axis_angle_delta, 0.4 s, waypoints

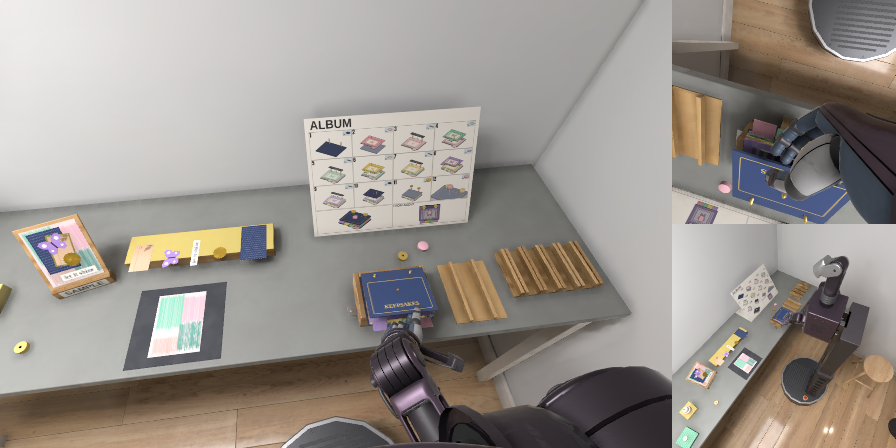R 313 -228 941, 77 -57 -27, -23 15 -96, 13, tips 13 26 104, 20 52 104, 5 52 105, -8 35 51, -18 34 46. Base. Camera 120 -20 1576, 57 -14 -81, -24 -97 0

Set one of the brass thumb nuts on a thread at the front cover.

position: -1.8 -3.2 0.7; rotation: -0.86 0.07 0.50 10.3; gripper: 1.2; thumb: 0.0 0.0 0.1; index: 0.0 0.1 0.1; middle: 0.0 0.0 0.0; ring: 0.0 -0.1 0.4; little: 0.1 -0.1 0.2
base: 0.0 0.0 0.0
